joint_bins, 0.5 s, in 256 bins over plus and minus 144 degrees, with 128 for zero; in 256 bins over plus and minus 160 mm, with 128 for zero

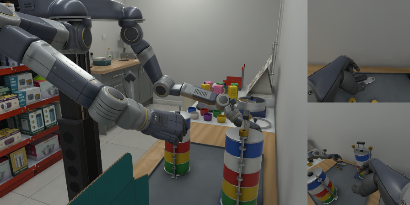R joints 79 95 -125 93 0 35 125, 447 -259 288, -8 71 -70, 98 20 9, 24, tips 15 19 125, 15 74 125, 6 43 74, -10 40 66, -21 39 59. L joints 22 33 -30 46 55 -33 4, 659 161 85, 17 -62 -77, -96 -27 0, 23, tips 15 -20 124, 15 -73 125, 6 -43 74, -10 -40 66, -22 -39 59. Torso joints 782. Base. Camera 660 -882 575, -38 88 -29, 92 39 -2

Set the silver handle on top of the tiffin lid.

128 128 128 128 128 128 128 64 128 128 128 128 128 128 128 128 128 128 128 128 128 128 128 127 128 129 125 131 130 124 54 128 125 128 128 131 128 128 128 128 128 128 128 128 128 128 128 128 128 128
